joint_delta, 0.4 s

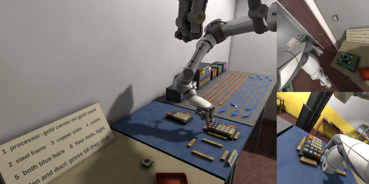R joints 14 79 -51 106 126 -62 -109, 316 -393 42, -8 21 -97, -33 92 23, 0, tips 22 47 87, 19 49 134, 7 47 81, -11 43 71. L joints 98 46 -63 85 -109 88 -121, 669 51 523, 0 0 -100, -100 0 0, 104, tips 9 10 133, 25 -112 135, 6 -113 135, -11 -113 131. Torso joints 862. Base. Camera 874 288 542, -28 -89 -36, -95 32 -4

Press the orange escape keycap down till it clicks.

R494531493531512522493500t500500500i499504501m500500500r500500500 L502502501502502502500500 T498 B500500500
